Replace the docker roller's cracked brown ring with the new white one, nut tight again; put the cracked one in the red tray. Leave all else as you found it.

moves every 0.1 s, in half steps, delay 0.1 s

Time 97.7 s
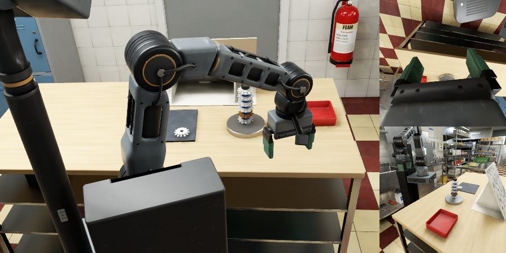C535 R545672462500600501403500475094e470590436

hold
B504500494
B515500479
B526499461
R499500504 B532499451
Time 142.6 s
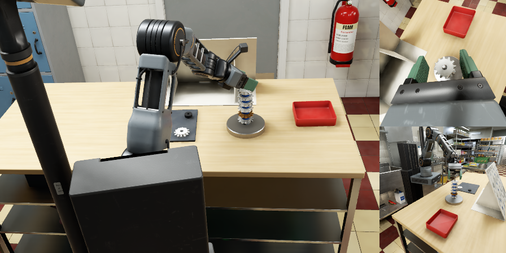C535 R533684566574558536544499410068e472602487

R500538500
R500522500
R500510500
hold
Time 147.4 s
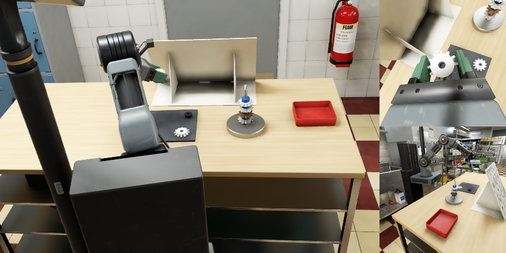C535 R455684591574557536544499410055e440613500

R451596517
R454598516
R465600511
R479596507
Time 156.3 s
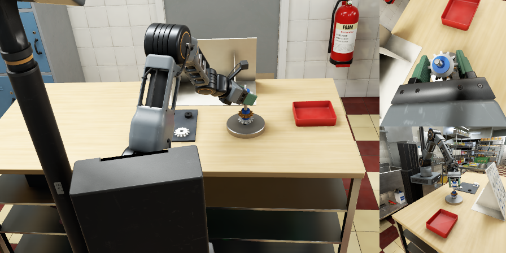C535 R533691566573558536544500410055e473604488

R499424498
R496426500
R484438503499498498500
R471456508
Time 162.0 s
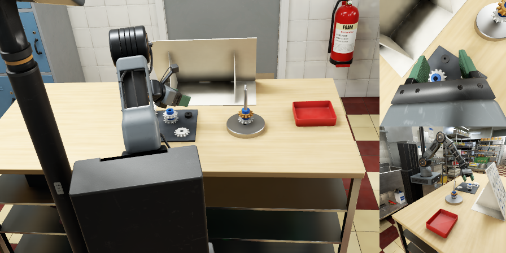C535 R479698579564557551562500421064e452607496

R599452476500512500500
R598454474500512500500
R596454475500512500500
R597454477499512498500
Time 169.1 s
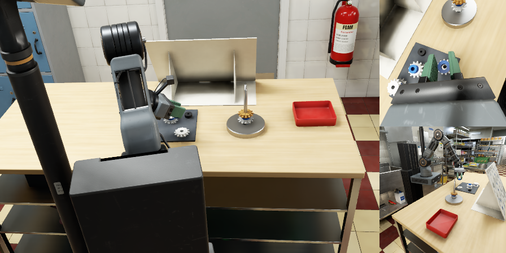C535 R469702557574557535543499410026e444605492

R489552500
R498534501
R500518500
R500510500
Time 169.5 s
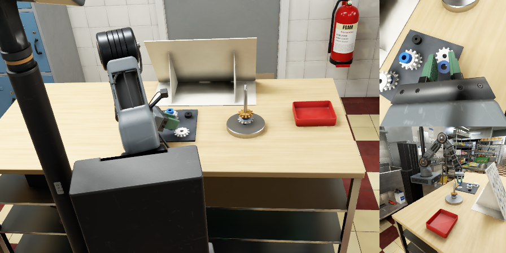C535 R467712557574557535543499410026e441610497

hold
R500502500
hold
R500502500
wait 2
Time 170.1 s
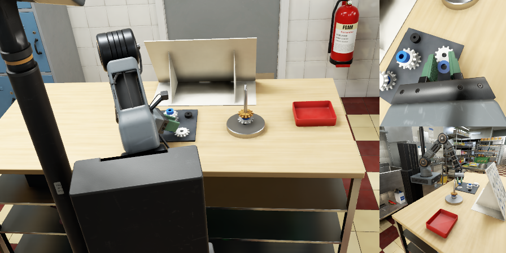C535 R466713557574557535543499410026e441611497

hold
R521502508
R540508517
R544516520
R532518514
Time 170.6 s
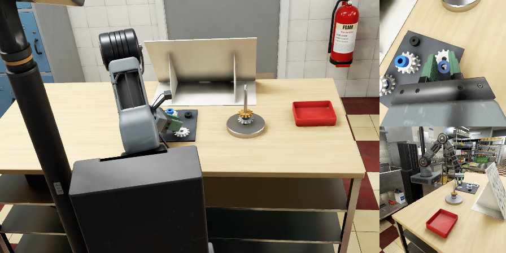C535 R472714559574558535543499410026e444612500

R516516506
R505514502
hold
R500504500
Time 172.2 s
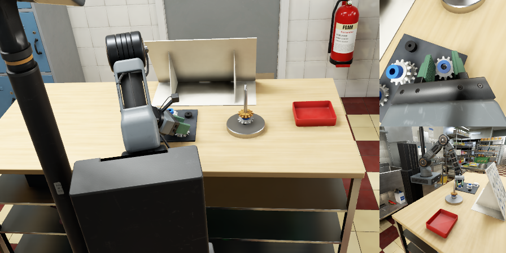C535 R475718560574557535543500410037e445614502

hold
R502476499500500500531
R507454501
R529440502
R554442504
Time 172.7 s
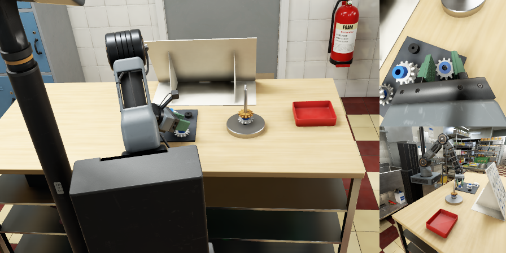C535 R476712560574557536543500410037e447609498

R575440506
R585440509
R589442509
R589442509
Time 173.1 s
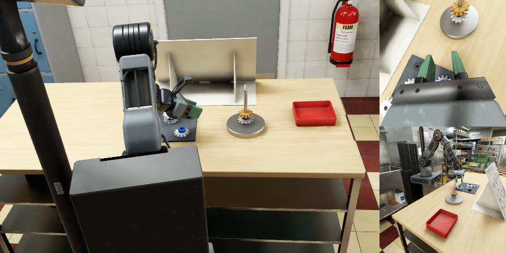C535 R491699562574557536543500410040e456603490

R589440509
R589440509
R589442509
R587442510
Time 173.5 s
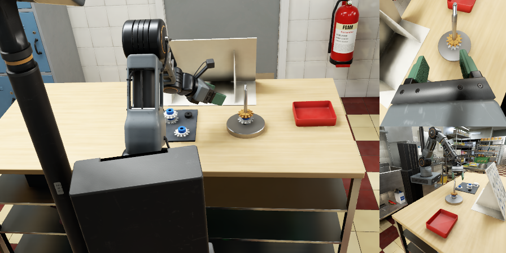C535 R510687564574557536543500410068e464600484

R586442508
R582446508
R567458508
R548474505
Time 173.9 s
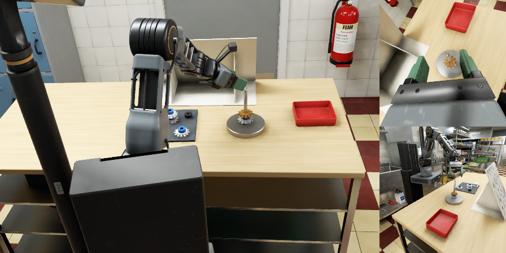C535 R528676566574557536543500410068e469599481

R525496502
R509512500500498500500
R501516502
R500510500
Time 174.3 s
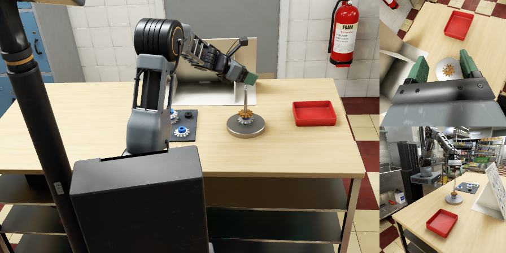C535 R533676566573557536544500410068e470599482

hold
hold
hold
R500502500
hold
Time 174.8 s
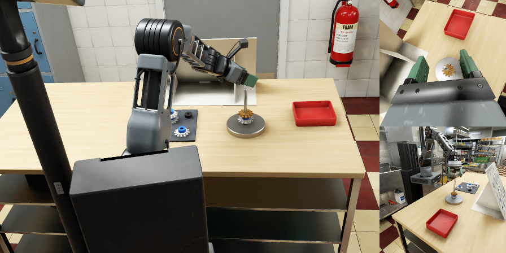C535 R533676566573557537544500410068e470599482

hold
hold
R500522500
R501550502
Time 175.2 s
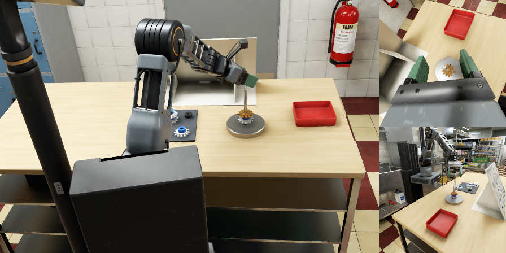C535 R533678566573557537544501410068e471600483

R501580502
R501594502
R500600500
R500594500
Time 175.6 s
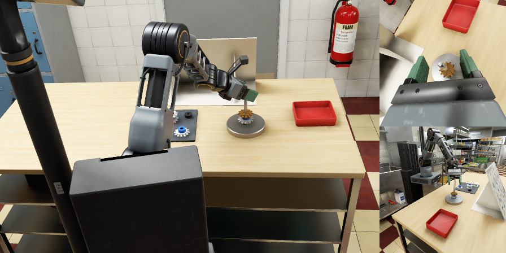C535 R533696566573557536544500410068e474607492

R500572500
R498550501
R500528500
R500516500
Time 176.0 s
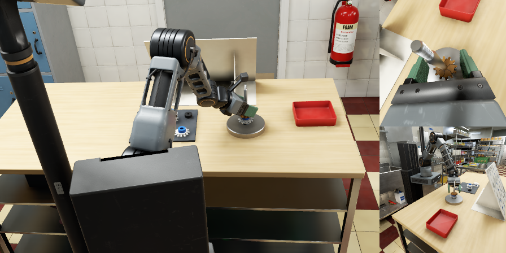C535 R533708566573557536544500410068e477613498

R500506500
hold
R500502500
hold
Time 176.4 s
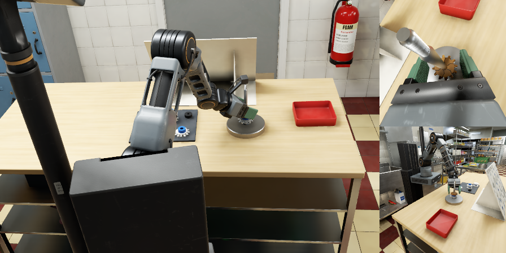C535 R533709566573557536544500410068e477613499

R500500500
hold
R500500500500500500478
R500500500
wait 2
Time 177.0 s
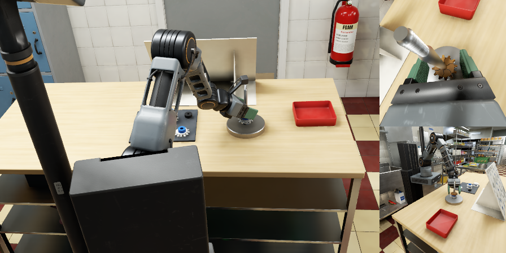C535 R533709566573557536544500410060e477613499

hold
hold
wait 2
R500472500
R500442500
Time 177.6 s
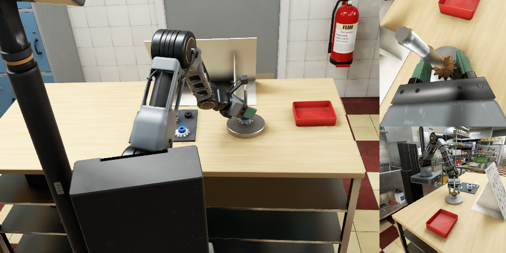C535 R533709566573557536544500410055e476612498

R499410498
R499396498
R499386498
R504388498
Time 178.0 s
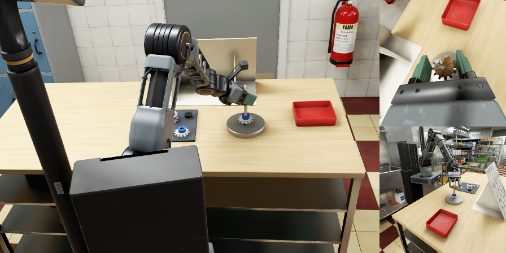C535 R533690566573557536544500410055e472603487

R518406501498500501500
R539430505497500503500
R572464510495500509500
R597490512494498511500
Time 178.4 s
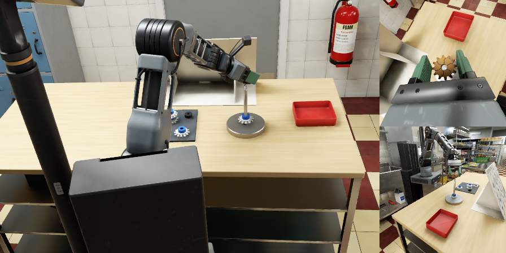C535 R538672567572559536544500410055e473600482

R609514513492496512500
R609528513492496512500
R603544511494498511500
R597560512494498511500
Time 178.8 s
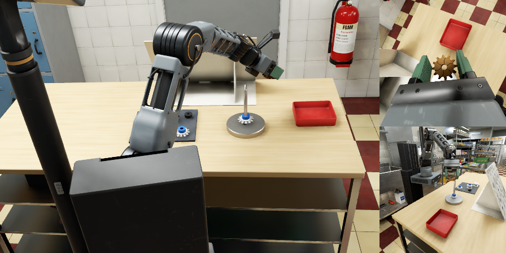C535 R560675570565568534546500411055e486609488

R591572513493498510500
R588576512495496509500
R587576510495496509500
R586576508493498510500
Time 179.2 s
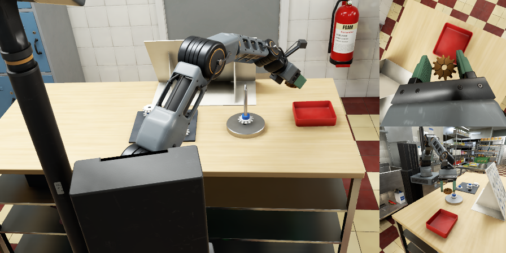C535 R579690572560574532548500412055e499625496

R580572508493498510500
R569566509495498509500
R544552507
R521540502
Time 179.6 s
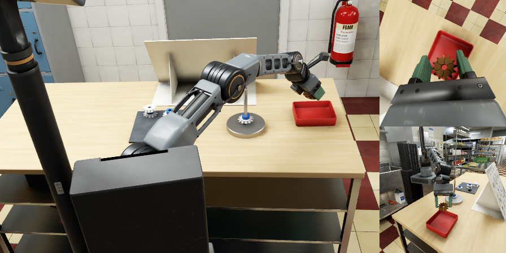C535 R595703574554579530549500413055e510648499

R504524500
R502514499
R500508500
hold
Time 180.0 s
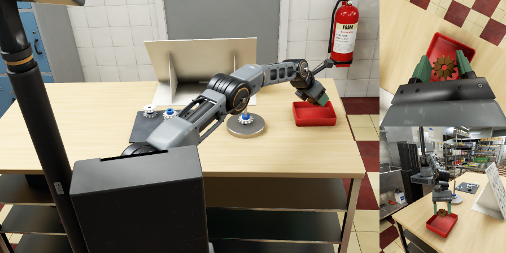C535 R596708574554578530549500413055e510651500

R498502501
hold
hold
hold
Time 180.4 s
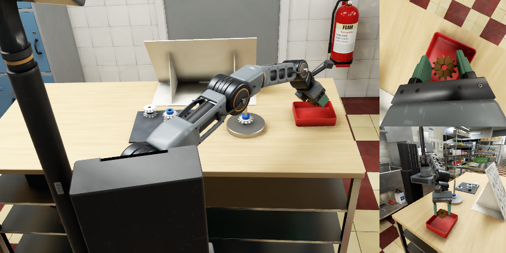C535 R596709574554578530549500413055e510651500

R493522494
R487544490
R489554494
R497548497
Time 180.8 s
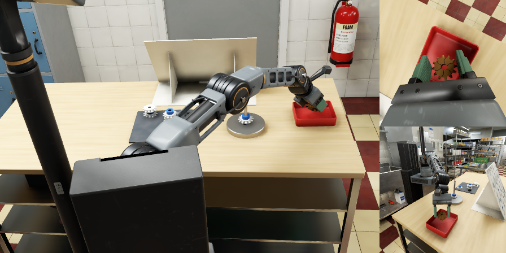C535 R594716573554578530549500413055e510650500

R500536500
R500520500
R500508500
R500504500
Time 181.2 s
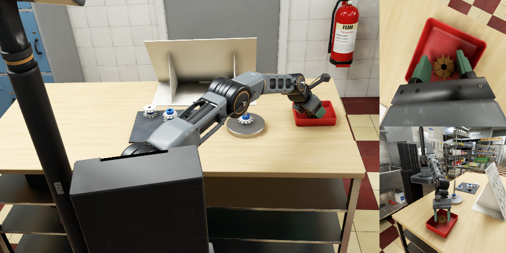C535 R594721573554579530549500413055e510654500

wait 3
R500500500
R500500500500500500514
R500500500500500500508
hold
hold
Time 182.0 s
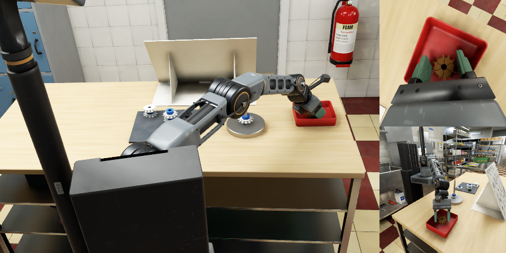C535 R594721573554579530549500413060e510654500

hold
hold
hold
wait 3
R500474500500500500505
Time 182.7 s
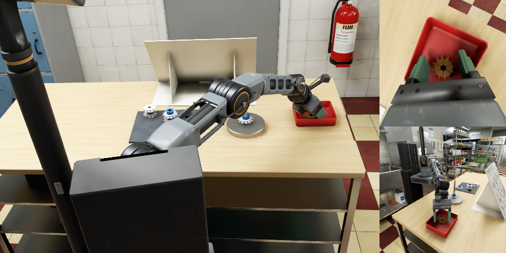C535 R594721573554579530549500413063e510654500

R497446499
R486418498
R468408497
R446410496501500497500
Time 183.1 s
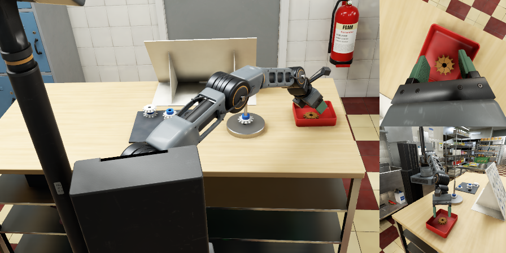C535 R592709572554578530549500413067e508642499

R426422491502502495500
R417428491502502495500
R415430491503502497500
R415430491503502497500
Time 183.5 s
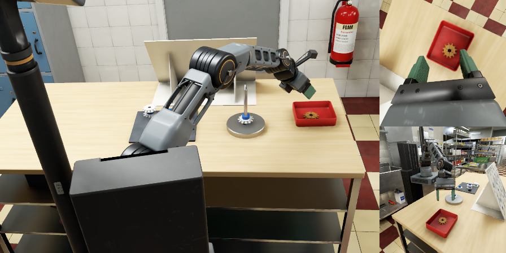C535 R578692571557576531548499412068e496621494

R415430490503502497500
R415430490502502495500
R415432491502502495500
R414434492502502495500
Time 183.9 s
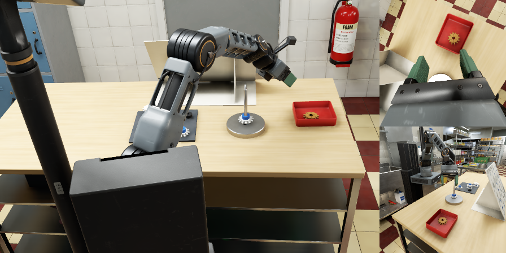C535 R560678569560573532547500412068e484607487

R411440491502502495500
R404452490504502494500
R399468490504502494500
R395492489504502494500
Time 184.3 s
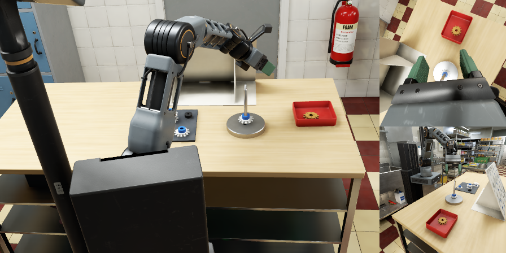C535 R543667567563570533546500411068e475600481

R396514491502502495500
R400536492502502495500
R406550491502500495500
R411562491504500494500
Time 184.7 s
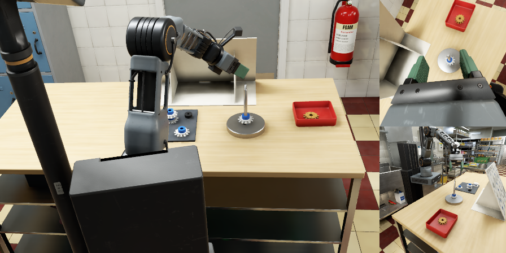C535 R520670565567566534545500411068e464595476

R416570493
R419574494503502497500
R418572492502502495500
R417570491502502495500
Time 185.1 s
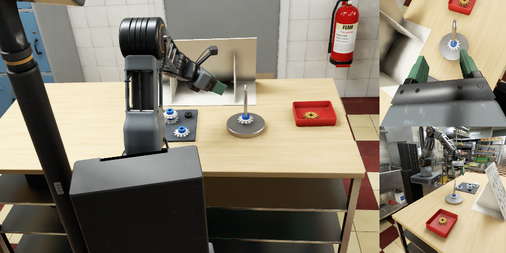C535 R502684563570563535544500410068e459598482

R418570492503500497500
R418572492503500497500
R421570493502502495500
R429566492502502495500
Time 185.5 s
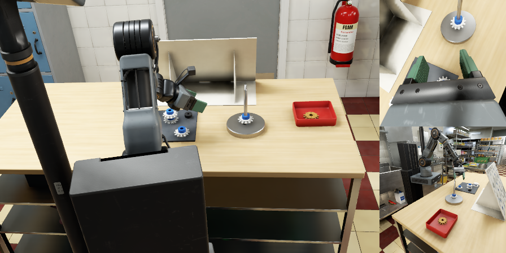C535 R485699561572559535544500410068e451604491

R443558495
R466544497
R487532499
R498520501
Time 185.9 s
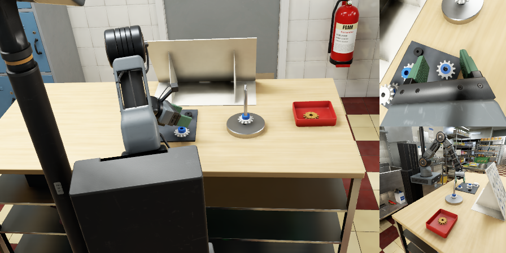C535 R475709560574557535543500410068e446609497

R500510500
R500504500
hold
hold
